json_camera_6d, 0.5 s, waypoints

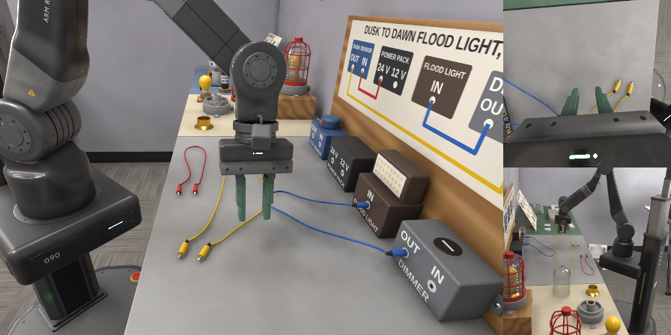R 4 74 483, -2 96 29, -99 3 -15, 30. Base. Camera 1178, 5 -88 -48
{"arm": {"position": [0.004, 0.074, 0.483], "rotation": [0.155, 0.288, -0.945, -0.988, 0.030, -0.153], "gripper": 0.030}, "base": [0.000, 0.000, 0.000]}

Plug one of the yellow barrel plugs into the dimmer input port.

{"arm": {"position": [-0.078, 0.090, 0.501], "rotation": [-0.294, 0.245, -0.924, -0.949, -0.193, 0.250], "gripper": 0.030}, "base": [0.000, 0.000, 0.000]}
